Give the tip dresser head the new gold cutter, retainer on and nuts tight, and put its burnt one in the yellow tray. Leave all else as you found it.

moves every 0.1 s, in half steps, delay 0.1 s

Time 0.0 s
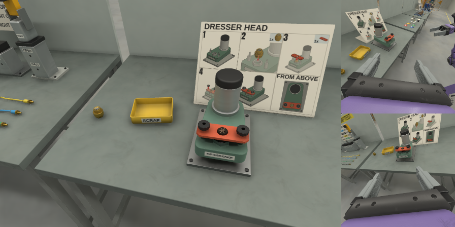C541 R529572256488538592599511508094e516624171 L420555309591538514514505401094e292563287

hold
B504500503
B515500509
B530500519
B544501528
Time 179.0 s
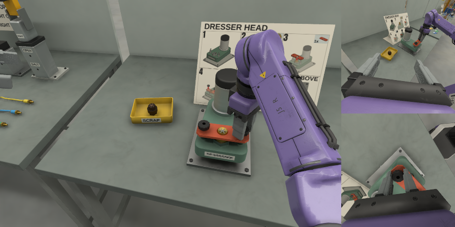C541 R541605346500600500425500434030e541576267 L410555359586538534535505406094e290563310

R500500500500492500500
hold
hold
R500500500500530500500
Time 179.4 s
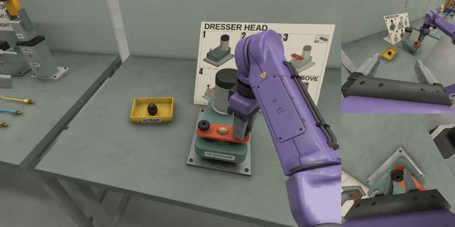C541 R541605346500600500426500432030e541576267 L410555359586538534535505406094e290563310

R500500500500560500500
R500500500500584500500e499496496
R500500500500586500500
R500500500500562500500
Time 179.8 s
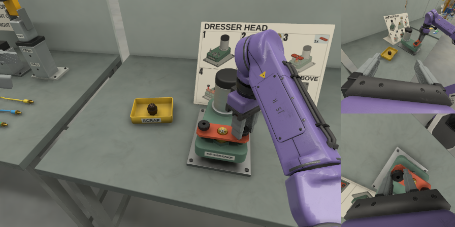C541 R541605346500600500411500455030e541576267 L410555359586538534535505406094e290563310

hold
hold
hold
R500500498500504500514
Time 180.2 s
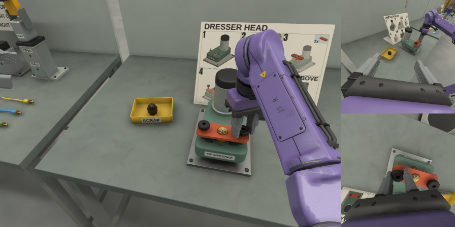C541 R541605346500600500402500480031e541575267 L410555359586538534535505406094e290563310

hold
hold
hold
hold
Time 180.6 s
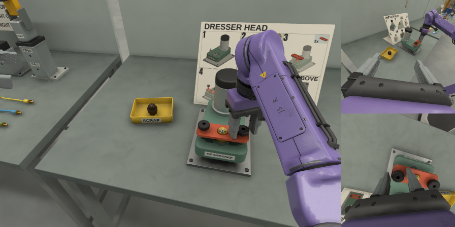C541 R541605346500600500402500481045e541575267 L410555359586538534535505406094e290563310

hold
R500492500
R500482500500498500500
R500468498502494498500
R501458494503486496530
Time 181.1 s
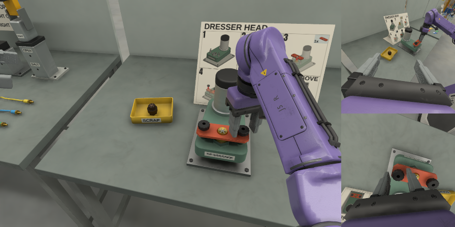C541 R541603346500600500402500481045e541575267 L410555359586538534535505406094e290563310

R505452487508468491500
R510452480511448484500
R514456470513428476500
R515458464512416470500
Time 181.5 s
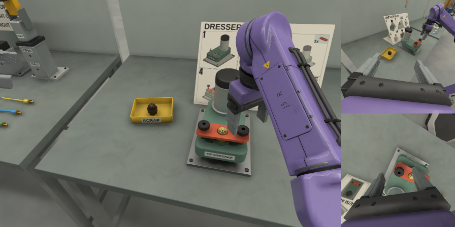C541 R542593343508599508412511453075e541574262 L410555359586538534535505406094e290563310

R516458462509410465500
R515460464507410463500
R515460466504414460500
R514464468500422461500
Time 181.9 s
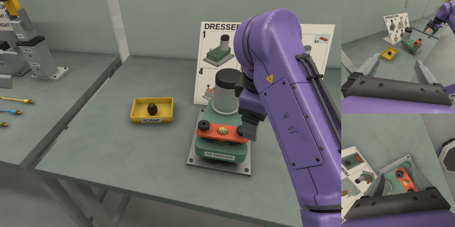C541 R545586336522595522455530416075e542580254 L410555359586538534535505406094e290563310

R511470474498438467500
R508480481496458477500
R504490491498478487500
R503496496
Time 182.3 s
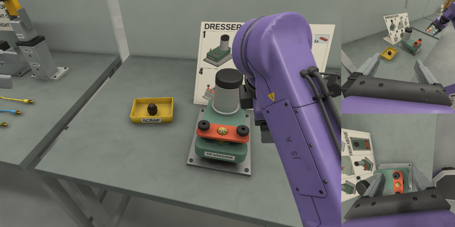C541 R547582332530591530489534407075e543584252 L410555359586538534535505406094e290563310

hold
hold
hold
hold
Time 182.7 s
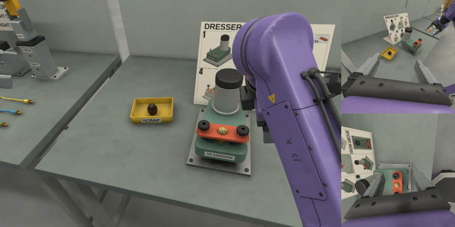C541 R547581332530591530490534407075e543584251 L410555359586538534535505406094e290563310

hold
hold
hold
hold
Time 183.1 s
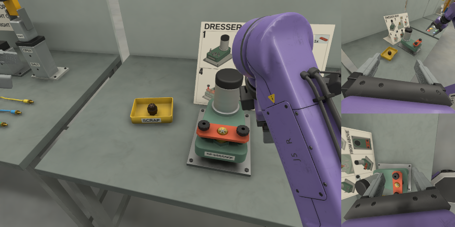C541 R547581332530591530489534407075e543584251 L410555359586538534535505406094e290563310

done
